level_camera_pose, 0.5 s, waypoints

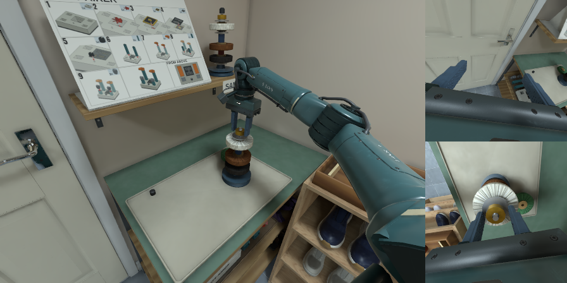R 99 321 587, -1 100 0, -71 -1 70, 47. L -530 124 9, -24 48 85, 95 -5 30, 110. Base. Head -27 32. Camera 552, 0 53 85, 100 0 0
R525580397499600500429499570047 L368531252476548585595495530110 B500500500 E500500

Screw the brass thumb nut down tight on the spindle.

R525581397499600500400499494047
